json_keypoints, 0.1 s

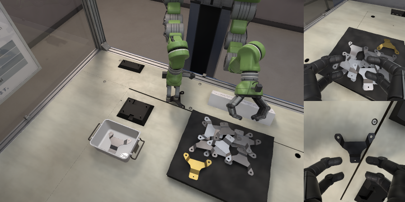R 627 29 53, 2 -5 -100, 91 41 0, 46, tips 18 -31 130, 18 30 130, -18 30 130, -18 -30 130. L 707 368 147, 71 28 -64, 37 -93 0, 46, tips 18 31 131, 18 -31 131, -18 -31 131, -18 31 131. Camera 1228 249 824, -53 -29 -80, -45 89 -3
{"right": {"points": [624.2, 35.4, 172.6, 597.0, 16.0, 52.8, 656.9, 42.7, 52.8], "thumb": [18.4, -31.1, 130.3], "index": [18.4, 30.4, 130.4], "middle": [-18.4, 30.4, 130.4], "ring": [-18.4, -30.4, 130.4]}, "left": {"points": [621.4, 334.0, 224.4, 719.1, 337.2, 147.3, 694.5, 398.6, 147.1], "thumb": [18.4, 31.2, 130.8], "index": [18.4, -30.9, 130.8], "middle": [-18.4, -31.0, 130.6], "ring": [-18.4, 31.0, 130.7]}}

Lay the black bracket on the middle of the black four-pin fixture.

{"right": {"points": [624.4, 34.6, 170.9, 597.0, 15.1, 51.1, 657.3, 42.0, 51.1], "thumb": [18.4, -31.2, 131.0], "index": [18.4, 30.7, 130.5], "middle": [-18.4, 30.7, 130.5], "ring": [-18.4, -30.7, 130.5]}, "left": {"points": [621.6, 334.0, 224.4, 719.2, 337.3, 147.2, 694.8, 398.5, 147.1], "index": [18.4, -30.5, 130.4], "middle": [-18.4, -30.8, 130.5], "ring": [-18.4, 30.7, 130.7]}}
